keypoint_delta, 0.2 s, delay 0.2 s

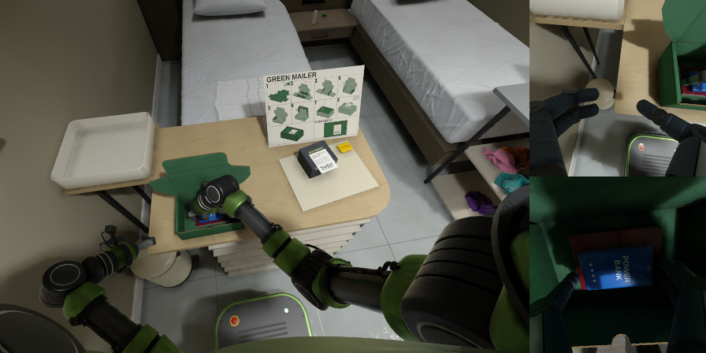R -195 831 347, -3 99 12, 98 0 19, 111, tips 0 -64 145, 12 63 147, -12 65 147. L -404 739 231, -18 76 62, 98 6 21, 46, tips 0 33 130, 12 -31 130, -12 -31 131. Base. Head -10 58. Camera 864, 0 85 53, 100 0 0

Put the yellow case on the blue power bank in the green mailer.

R501455500504500502495500499i500501500m500499500 L500500500505500501496500499t500500500i500500500m500500500 B500500500 E501500
